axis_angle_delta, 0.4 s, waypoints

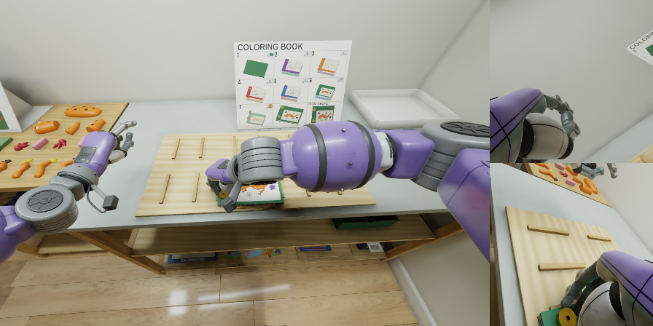R 431 37 41, 0 -2 -100, 70 71 -1, 25, tips 15 25 125, 24 65 125, 6 65 125, -11 43 56. L 553 293 115, 75 -8 -66, -66 7 -75, 0, tips 33 -78 95, 29 -110 121, 5 -40 64, -10 -38 59. Base. Head -3 49. Camera 179 -5 458, 65 -4 -76, -6 -100 0

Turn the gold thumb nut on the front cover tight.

right position: -0.1 0.1 0.0; rotation: 0.02 0.01 1.00 41.4; gripper: 2.5; thumb: 0.0 0.1 0.0; index: 0.0 0.1 0.0; middle: 0.0 0.2 0.0; ring: 0.1 -0.2 0.8
left position: 0.0 0.0 -0.1; rotation: -0.14 0.87 0.47 0.1; thumb: 0.0 0.0 0.0; index: 0.0 0.0 0.0; middle: 0.0 0.1 0.0; ring: 0.0 0.0 0.0
base: 0.0 0.0 0.0
head: -0.1 0.0
